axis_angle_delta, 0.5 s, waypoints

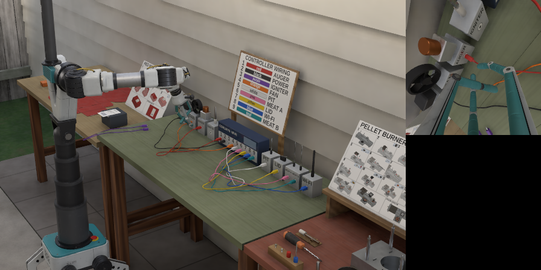R 675 -56 77, 43 2 -90, -90 -4 -43, 47, tips 0 53 154, 16 8 200, -16 8 199. Base. Camera -789 -2753 1330, 45 80 -40, 87 -50 0

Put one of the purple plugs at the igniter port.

position: -15.0 13.5 0.8; rotation: -0.03 0.02 -1.00 13.0; gripper: 4.7; thumb: 0.0 0.0 0.0; index: 0.0 0.0 0.0; middle: 0.0 0.0 0.0
base: 0.0 0.0 0.0
